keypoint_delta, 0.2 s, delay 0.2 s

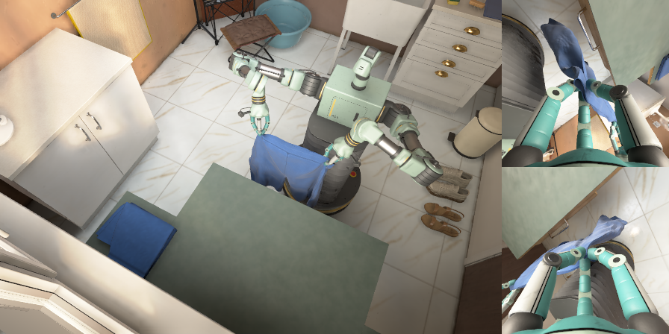R 46 1177 852, 6 90 -43, 6 43 90, 2, tips 0 -7 147, 5 8 147, -10 5 147. L 339 1177 694, -43 90 -9, -41 -28 -87, 0, tips 0 9 148, 6 -6 149, -4 -6 148. Base. Camera 2183, 0 87 49, 100 0 0

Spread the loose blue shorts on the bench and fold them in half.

R500503498497484466502517536t500529478i467476466m536480468 L500503499481486459519513540t500467477i462524462m534523464 B500500500
